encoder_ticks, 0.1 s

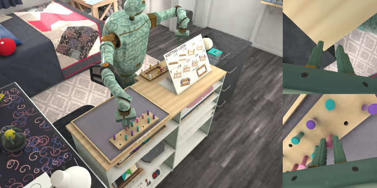R joints 99 51 -81 30 118 -109 -130, 578 -601 55, 2 -2 -100, -59 -80 0, 14. L joints 99 82 -78 136 137 -120 -145, 358 331 101, -1 0 -100, -86 -50 0, 28. Torso joints 239. Base. Camera 1181 -1167 1050, -48 56 -67, 77 64 -2
3170,2629,1128,2390,3391,810,571,14,3177,2979,1161,3595,3607,687,403,28,239,0,0,2048

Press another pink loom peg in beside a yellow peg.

3214,2654,1102,2447,3425,763,630,0,3181,2980,1163,3597,3613,683,406,28,237,0,0,2048
